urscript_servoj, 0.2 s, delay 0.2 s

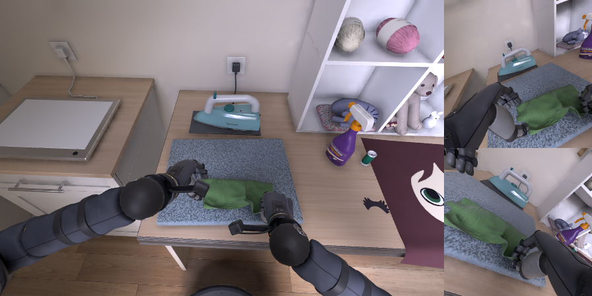R joints -1 30 -47 133 -21 -86 63, 378 -126 782, 16 1 -99, 97 -16 16, 0, tips 15 42 123, 23 54 124, 6 54 124, -10 43 56, -22 42 51. L joints 32 41 -61 136 14 -77 79, 417 55 870, 9 -35 -93, -99 4 -11, 45, tips 15 -17 124, 21 -77 125, 4 -77 125, -13 -78 122, -28 -79 110. Torso joints 671. Base. Head 0 50. Camera 127 0 1378, 64 0 -77, 0 -100 0
servoj([-0.0136, 0.5268, -0.8288, 2.3220, -0.3615, -1.5031, 1.0944]) # right
rq_move(255) # right
set_thumb([0.015, 0.042, 0.123]) # right
set_index([0.023, 0.054, 0.124]) # right
set_middle([0.006, 0.054, 0.124]) # right
set_ring([-0.010, 0.043, 0.056]) # right
set_little([-0.022, 0.042, 0.051]) # right
servoj([0.5511, 0.7170, -1.0566, 2.3704, 0.2367, -1.3489, 1.3749]) # left
rq_move(135) # left
set_thumb([0.015, -0.017, 0.124]) # left
set_index([0.021, -0.077, 0.125]) # left
set_middle([0.004, -0.077, 0.125]) # left
set_ring([-0.013, -0.078, 0.122]) # left
set_little([-0.028, -0.079, 0.110]) # left
set_torso([0.671])
set_base([0.000, 0.000, 0.0000])
set_head([-0.0001, 0.8743])

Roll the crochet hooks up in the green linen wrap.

servoj([-0.0763, 0.6461, -0.8423, 2.3516, -0.4308, -1.3312, 1.1301]) # right
set_thumb([0.016, 0.047, 0.121]) # right
set_index([0.023, 0.051, 0.123]) # right
set_middle([0.006, 0.052, 0.123]) # right
set_little([-0.021, 0.041, 0.051]) # right
set_ring([-0.013, -0.077, 0.122]) # left
set_base([0.000, 0.000, -0.0001])
set_head([-0.0001, 0.8721])
